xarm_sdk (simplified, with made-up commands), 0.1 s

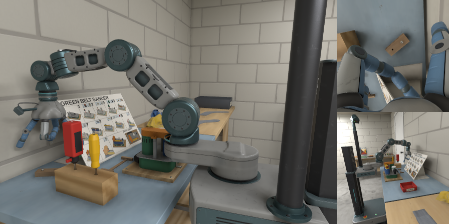R 698 58 119, 0 0 -100, 47 -88 0, 1, tips 0 -10 127, 104 0 153, 0 10 127, -102 0 153. Base. Camera 64 668 370, 29 -94 -17, -95 -30 1
arm.set_servo_cartesian([697.9, 58.3, 119.1, -179.8, -0.3, 27.8])
arm.set_gripper_position(3)
arm.move_thumb(0.0, -9.5, 127.0)
arm.move_index(104.1, 0.0, 152.8)
arm.move_middle(0.0, 10.1, 126.9)
arm.move_ring(-101.6, 0.0, 153.1)
base.move(0.0, 0.0, 0.0)

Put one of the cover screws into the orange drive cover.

arm.set_servo_cartesian([698.3, 57.5, 179.5, -179.7, 0.1, 27.9])
arm.set_gripper_position(0)
arm.move_thumb(0.0, -7.8, 125.6)
arm.move_index(102.2, 0.0, 153.7)
arm.move_middle(0.0, 7.3, 124.7)
